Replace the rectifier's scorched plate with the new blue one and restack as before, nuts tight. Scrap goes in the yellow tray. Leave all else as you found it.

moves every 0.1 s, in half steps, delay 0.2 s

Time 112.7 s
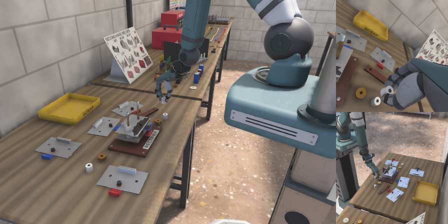C529 R499611479500600499429500571014t514531624i524559625m506560626e535472450

R529568531500510500500
R513556513502504500500
R506540504
R504522502t500509497i500498499m500493497
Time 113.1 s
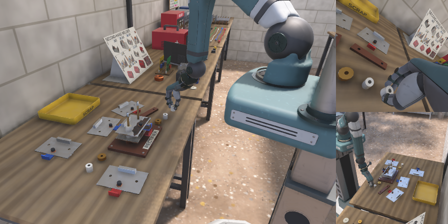C529 R509626489500600499438501579014t514531624i524559625m506560626e534485463

hold
hold
hold
Rt500507498i500499500m500495498
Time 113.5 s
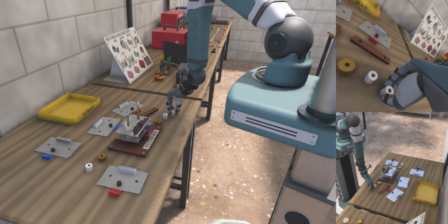C529 R510631490500600500439500579014t514531624i524559625m507560626e533491466

Rt500502500m500499500
Rt500499500i500501500m500501500
Rt500497500i500503500m500503500
Rt500495500i500506500m500506500
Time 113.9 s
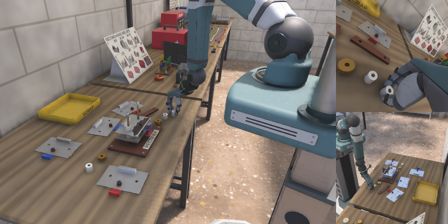C529 R510631490500600500439500579015t514530624i524560625m507561626e533491466

Rt500490500i500510500m500512499
Rt501494500m500509499
hold
Ri500502500m500501500
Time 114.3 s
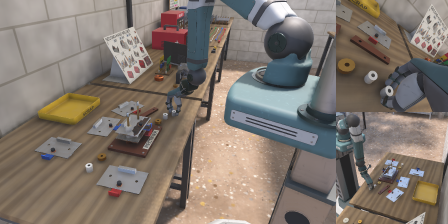C529 R510631490500600500439500579027t514524624i524566625m507568626e533491466

hold
R500498500m500499500
R500486500
R498468498
R493448488500496500500
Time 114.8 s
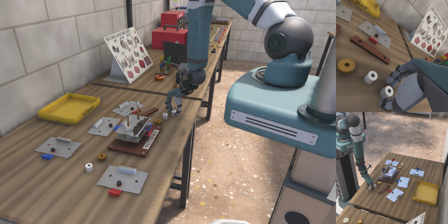C529 R510631490500600500439500579036t515521624i524571625m507572625e533490466

R483434475500492500500
R468430456500486500500
R455432440500480500500
R447436429500476498500
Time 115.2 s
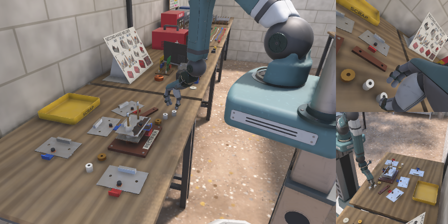C529 R507620486500600500436500577035t515521624i524571625m507572625e535481460

R446438425500474498500
R446438423500474500500
R444440421500474500500
R440446419500472500500
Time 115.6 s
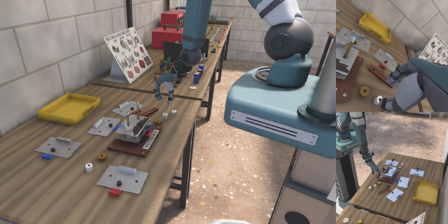C529 R497606472501600501423500564035t515521624i524571625m507572625e535469446

R438456417500470500500
R436466413500470500500
R434476409500470500500
R434486407500468500500
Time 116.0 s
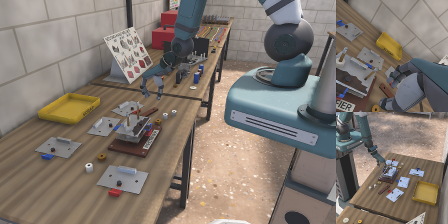C529 R486596457501600502412500547035t515521624i524571625m507572625e537461432

R434496409500470500500
R442510417500474500500
R451526432500478500500
R468550454500486500500
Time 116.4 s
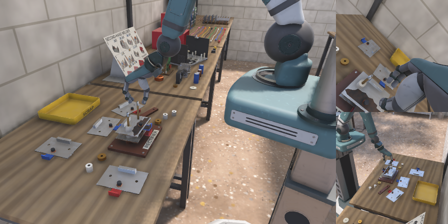C529 R473593439501600503404500528035t515521624i524571625m507572625e535460422

R483570473500492500500
R493578488
R498570496
R500552498
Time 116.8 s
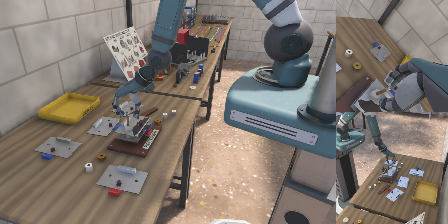C529 R467605431501600504402501519035t515521624i524571625m507572625e524467420

R500534500
R500518500
hold
hold
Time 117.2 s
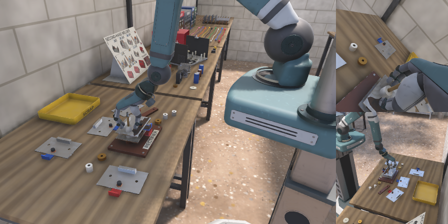C529 R467614431501600504402500519035t515521624i524571625m507572625e516476422

hold
Rt500504500i500497500m500496500
hold
Rt500504500i500497500m500496500
Rt500503500i500497500m500496500
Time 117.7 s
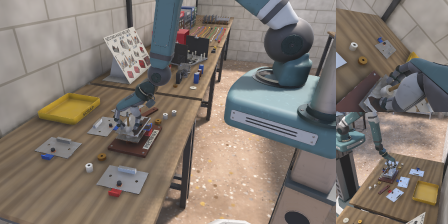C529 R467615431501600504402500519032t515523624i524570625m507570625e515476422

Rt500503500m500496500
Rt500503500i500497500m500496500
Rt500503500i500497500m500496500
Rt500503500m500496500
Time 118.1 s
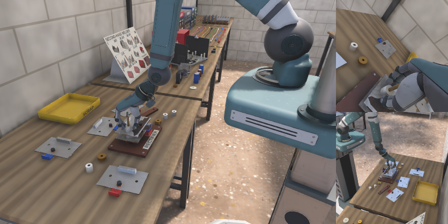C529 R467615431501600504402500519024t515527624i524566625m507565625e515476422

Rt500503500i500497500m500495500
Rt500498500m499500500
Ri500497501
Ri499497501m500501500
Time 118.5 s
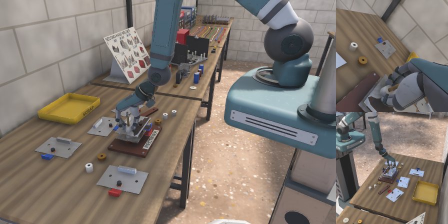C529 R467615431501600504402500519017t516530624i524563625m507561626e515476422

Rt500501500i499501500m500499500
Rt500508499i499498499m500496499
Rt501513497i499495498m500493497
Rt501515496i499493498m500493497
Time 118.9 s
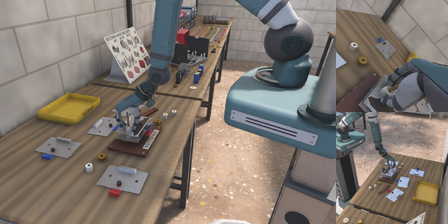C529 R467615431501600504402500519019t515528624i524562626m506562625e515476422

Rt501513496
Rt501513496i499492497m499492497
R500490500
R500476500
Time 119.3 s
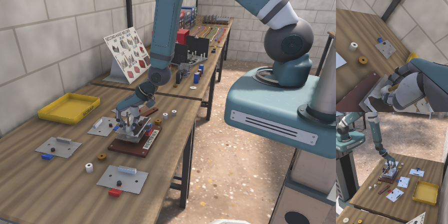C529 R467615431501600504402500519014t516532624i524562625m507560625e515476422

R500458500m500494498
R500442500
R500430500
R500426500
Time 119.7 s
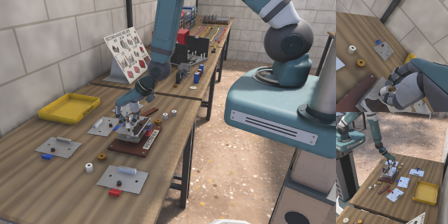C529 R467609431501600504402500519013t516532624i524561625m506559625e518473421

R498432496t500508498i499495499m500496498
R495442488500498500500
R483462469500492500500
R468484448500486500500
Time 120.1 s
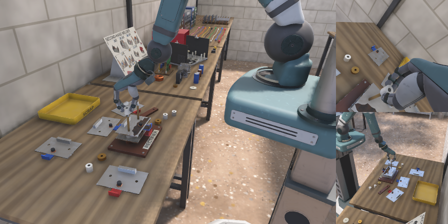C529 R467595430501600504402500519014t516532624i524561625m506559625e529462419

R457510432500482500500
R450530421500480500500
R450544417500480500500t500510497
R452556418500482500500t500511497i499494498m500495498
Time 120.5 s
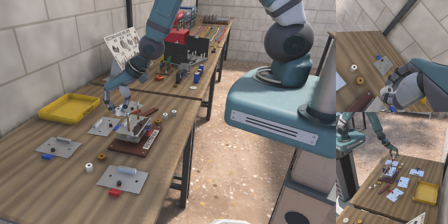C529 R460593419500600504400500508014t516532624i524561625m506559625e530461414

R454564420500482500500t501513496i498493498
R454566420500484500500t501514496m500494498
R456564420500484502500
R456564422500484502500t501513496i499492497
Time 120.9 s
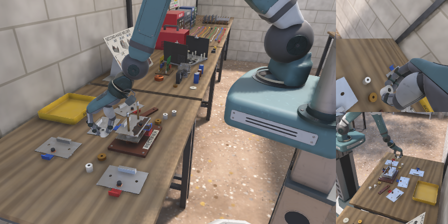C529 R450605403501600504400501495013t516532624i524561625m506559625e518471407

R458566426500486502500
R461568434498488502500
R472566451498492500500
R485560473
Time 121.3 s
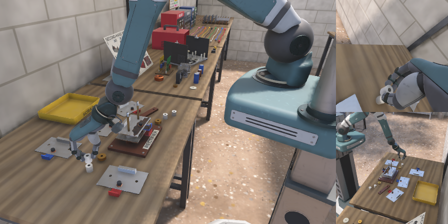C529 R441618388500600504401501484013t516532624i524561625m506559625e508484400

R497548488500498502500
R500534496
R500520500t500508497i499495498m500496498
hold
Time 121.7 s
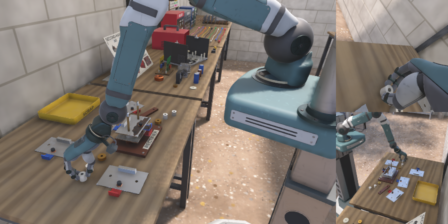C529 R438630383499600504402500481013t516532624i524561625m506559625e502496396

Rt500509498i499495499
Rm500497499
Rt500509498
Rt500504499i499498499m500498499
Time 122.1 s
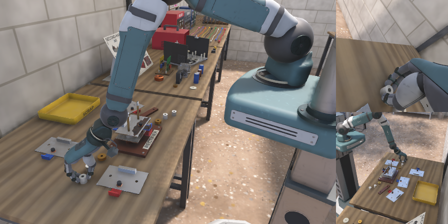C529 R438631383499600504402500481014t515532624i524561625m506559625e501498395

Rt500500499i500500499m500500499
Rt500497500i500502500m500502500
Rt500496500i500504500m500504500
Rt500493500i500508500m500511500
Rm500509500
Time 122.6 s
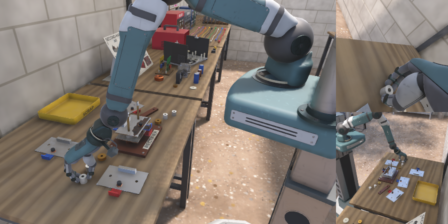C529 R438631383499600504402500481018t515529624i524563625m506561625e501498395

Rt500497500
hold
R500492500
R500478500
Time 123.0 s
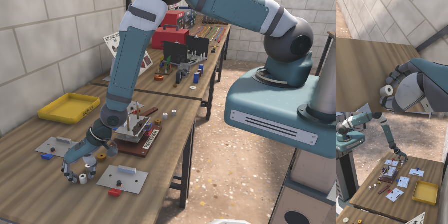C529 R438631383499600504402500481032t515524624i524570625m506570625e501498395

R504458506500502500500
R509442516500504498500
R516436539500508498500
R523438561500512498500
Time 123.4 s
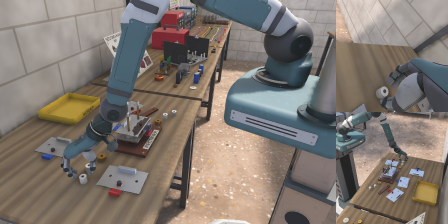C529 R438626384499600504402500482032t515524624i524570625m506570625e503494396

R530444578500516498500
R534446586500516498500
R536446588500518498500
R536446590500518496500
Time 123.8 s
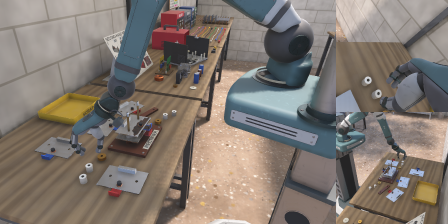C529 R443613396501600503400501491032t515524624i524570625m506570625e509482402

R534446590500518496500
R534446590500520498500
R536450592500520498500
R537456596500522496500
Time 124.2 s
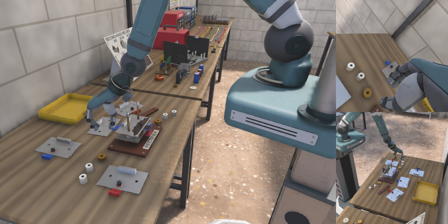C529 R451602414503600503400502504032t515524624i524570625m506570625e518472411

R535468596500522494500
R535482594500522494500
R530502582500518496500
R523520561500514496500
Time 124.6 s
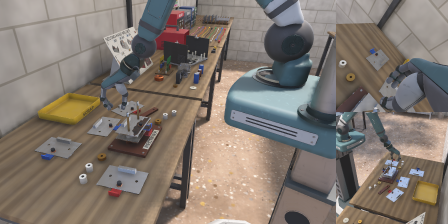C529 R458594432506600502402505519032t515524624i524570625m506570625e527464418

R514546537500508498500
R505570518
R502582508
R502576504500500500500
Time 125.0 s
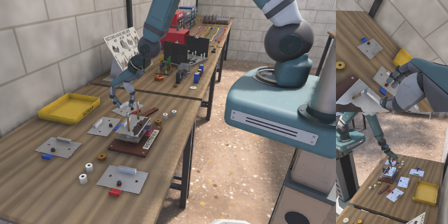C529 R462600443507600501404507528032t515524624i524570625m506570625e526466424

R502560500
R500542500
R500524500
R500510500
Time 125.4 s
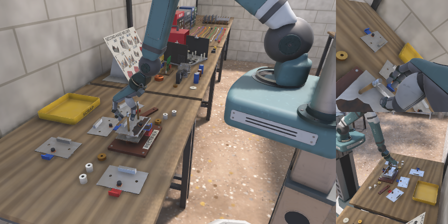C529 R462614443508600501404507528032t515524624i524570625m506570625e517476428

hold
hold
Rt500504500i500497500m500496500
hold
Rt500504500i500497500m500496500
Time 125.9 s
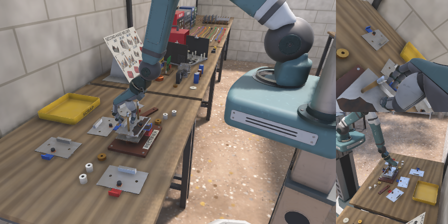C529 R462617443508600501404507528032t515524624i524570625m506570625e515479429

Rt500503500i500497500m500496500
Rt500503500i500497500m500496500
Rt500503500i500497500m500496500
Rt500503500i500496500m500496500
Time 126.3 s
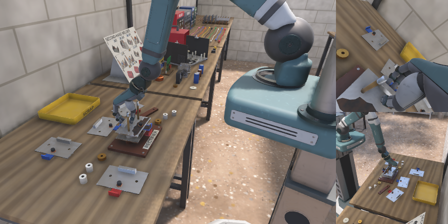C529 R462616443508600501404507528023t515528624i524567625m506565625e515479429

Rt500503500m500496500
Rt500503500i500496500m500495500
Rt500498500i500496500m500501500
Ri500496500
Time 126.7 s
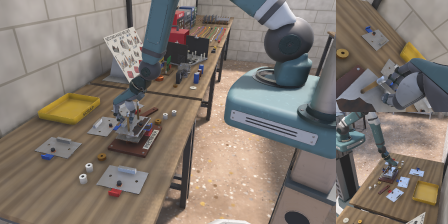C529 R462616443508600501404507528015t516532624i524562625m506561625e515479429

Rt499500500i499501500m500498499
Rt500507499i499498499m500495499
Rt501515496i498494498m500491497
Rt502520493i498490497m499489495
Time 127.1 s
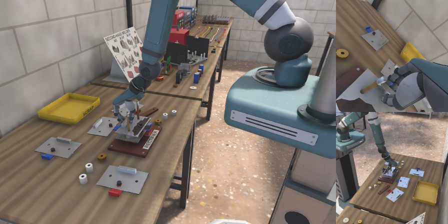C529 R462616443507600501404507528015t515531624i524560625m506561625e515479429

Rm499489495
R502496500t502517494i499491497m499489495
R502484500
R502468500
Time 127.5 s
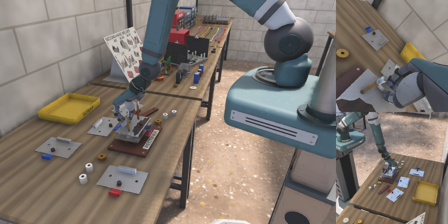C529 R462617443507600501404507528007t515537623i523559625m506559625e515479429

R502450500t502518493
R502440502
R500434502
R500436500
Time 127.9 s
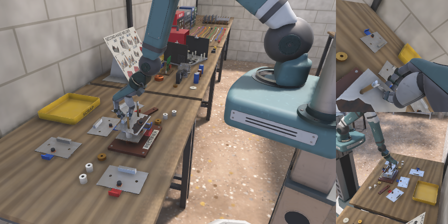C529 R462611443507600501404507528008t515536624i524558625m506558625e518475427

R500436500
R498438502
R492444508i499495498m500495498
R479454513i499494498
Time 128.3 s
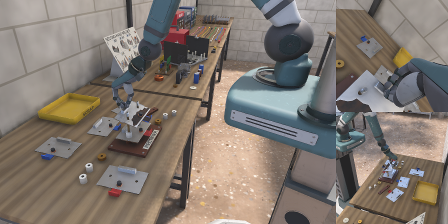C529 R462598443507600501404506528000t516546620i523554623m505552622e527466424

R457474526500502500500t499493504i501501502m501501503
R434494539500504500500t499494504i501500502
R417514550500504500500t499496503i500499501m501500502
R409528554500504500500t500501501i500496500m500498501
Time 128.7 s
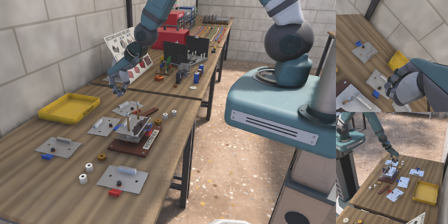C529 R458588446507600502404507529000t516545621i523554624m506551623e531462424

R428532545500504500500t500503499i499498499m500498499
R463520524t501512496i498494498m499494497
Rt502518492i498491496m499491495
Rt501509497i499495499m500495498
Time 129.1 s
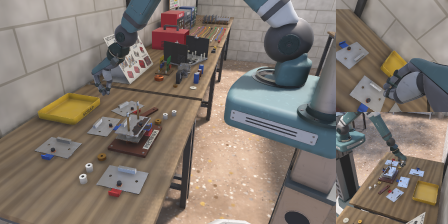C529 R441593456508600501405508531000t515541624i524552625m506551625e521473429

Rt500501500i500499500m500499500
hold
R504500498t500501500i500500499m499500500
R514502491t500496500i500504500m500505500
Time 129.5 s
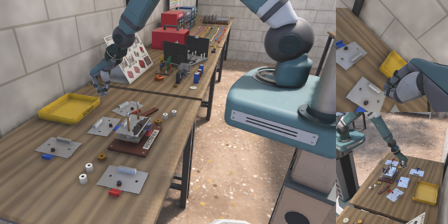C529 R440593457508600501405507532000t516543624i524552625m506550625e520474429

R529504483500498500500t500488501i501511501m501513501
R545508474t500485501i500514501m501516501
R556510467500498500500t500488500i500511500m500512500
R560512463500498500500
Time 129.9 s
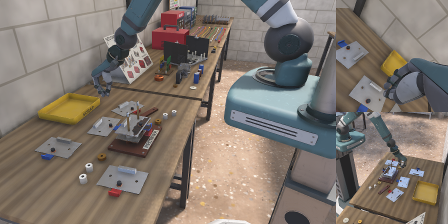C529 R443594455508600501405507531003t515538624i524556625m506556625e521472429

R560516465
R556526467500498498500
R547540472500496498500
R533554480
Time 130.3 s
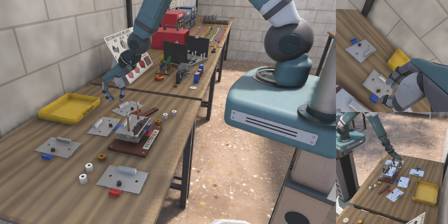C529 R455596448507600501405506530025t515527624i524567625m506567625e525468426

R519564487
R508564494
R502554500
R500540500
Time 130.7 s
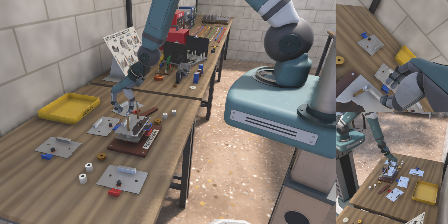C529 R462607444508600501404507528026t516527624i524567625m506567625e521472427

R500528500
R500514500
hold
hold
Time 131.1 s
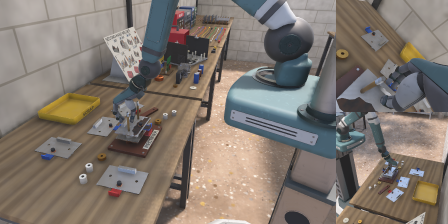C529 R462616443508600501404507528026t516527624i524567625m506567625e515478429

Rt500502500i500498500m500498500
Rt500505500i500495500m500495500
R500500500
Rt500504500i500495500m500495500
Rt499503500i499500500m500495500
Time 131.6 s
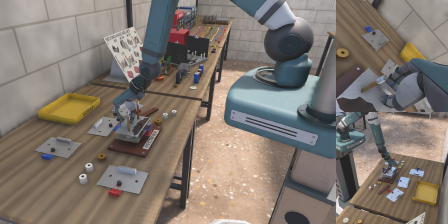C529 R462616443508600501404507528020t516530624i524564625m506564625e515479429

Rt499503500i500501500m500495500
Rt500503500m501500500
Rt500504501m500501500
hold
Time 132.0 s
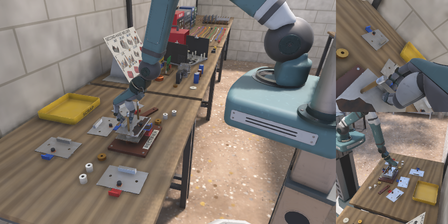C529 R462616444508600501404507528013t515534624i524563626m506560626e515479429

Rt500505500
Rt500507500
Rt500506498i499497499m500496498
Rt501513495i499493498m500492497
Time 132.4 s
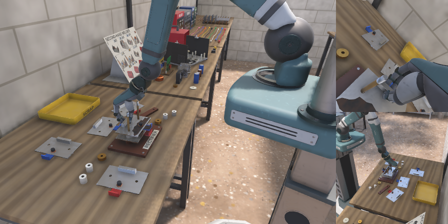C529 R463617443508600501404507528011t515537625i524564626m506562626e515479429

Rt502520491i498489497m499487495
Rt503522491m499488495
R500488500m499488495
R500474500i499491497
